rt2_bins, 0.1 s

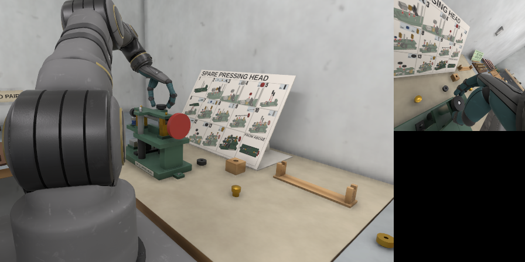R 410 368 993, 4 0 -100, 47 -88 2, 31, tips 1 18 102, 19 57 104, 7 66 106. Base. Camera -16 -294 1117, 63 73 -25, 76 -64 3

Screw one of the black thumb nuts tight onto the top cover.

0 128 128 128 128 128 128 113 129 129 128 127 128 128 128 127 128 128 128 128
